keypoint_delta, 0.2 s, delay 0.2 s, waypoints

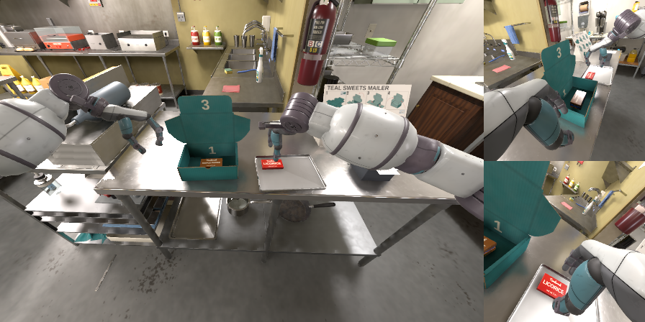R 132 437 555, 0 100 2, -2 -2 100, 66, tips 21 15 154, 30 101 154, 6 101 155. L -336 380 512, 31 91 -28, -68 0 -73, 41, tips 21 -27 154, 29 -88 155, 6 -89 154. Base. Head 0 42. Camera 551, 0 67 74, 100 0 0

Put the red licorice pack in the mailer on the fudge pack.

R499578522500500497501499506t500500500i500500501 L501500501502501503496501496t500500499i500500500m500501500 B500500500
